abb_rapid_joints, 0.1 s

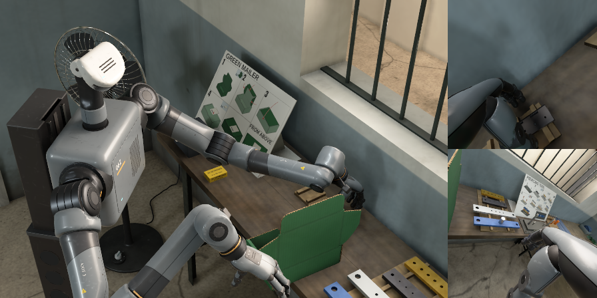R joints 23 51 -8 129 42 -97 40, 541 -264 229, 0 0 -100, 100 0 0, 96, tips 17 -13 122, 29 106 123, 6 107 125, -18 107 121. L joints 49 18 -22 58 9 -86 63, 725 247 57, -12 -11 -99, -73 -67 16, 67, tips 17 -5 124, 27 -88 125, 6 -89 125, -16 -89 121. Torso joints 680. Base. Camera 692 -1267 1414, -18 77 -61, 98 22 -1
T_ROB_R: MoveAbsJ [22.5,50.7,-8.0,128.9,42.5,-97.4,39.6], vmax, fine, tool0;
T_ROB_R: g_MoveTo 96.0;
T_ROB_R: Set_thumb [16.8,-12.7,121.9];
T_ROB_R: Set_index [29.1,106.0,123.5];
T_ROB_R: Set_middle [5.6,107.0,124.6];
T_ROB_R: Set_ring [-18.0,106.8,121.1];
T_ROB_L: MoveAbsJ [48.6,18.3,-21.6,58.4,9.0,-86.0,62.8], vmax, fine, tool0;
T_ROB_L: g_MoveTo 66.6;
T_ROB_L: Set_thumb [16.7,-5.2,123.7];
T_ROB_L: Set_index [27.3,-88.0,125.0];
T_ROB_L: Set_middle [5.6,-88.6,124.7];
T_ROB_L: Set_ring [-16.3,-88.6,121.2];
Set_torso [679.9];
Set_base [0.0,0.0,0.0];

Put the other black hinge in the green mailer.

T_ROB_L: MoveAbsJ [47.9,17.5,-22.3,55.9,8.6,-82.8,63.5], vmax, fine, tool0;
T_ROB_L: g_MoveTo 63.7;
T_ROB_L: Set_thumb [16.7,-8.2,123.7];
T_ROB_L: Set_index [27.3,-86.0,125.0];
T_ROB_L: Set_middle [5.6,-85.6,124.7];
T_ROB_L: Set_ring [-16.3,-86.6,121.3];
